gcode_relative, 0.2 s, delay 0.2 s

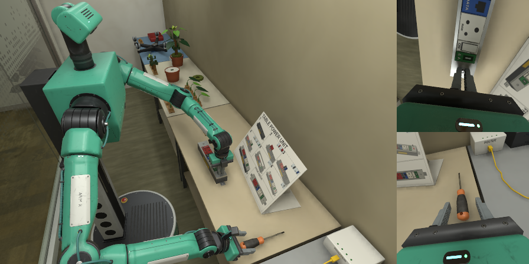R 580 -516 58, 82 13 -56, 17 -99 1, 60. L 563 -148 59, -2 0 -100, 99 16 -2, 8. Base. Camera 362 -911 942, 10 78 -62, 99 -16 -4

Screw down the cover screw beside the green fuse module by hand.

T2 G91 G1 X0.0 Y0.0 Z0.0 A-0.4 B-0.1 C-24.9 S0.0
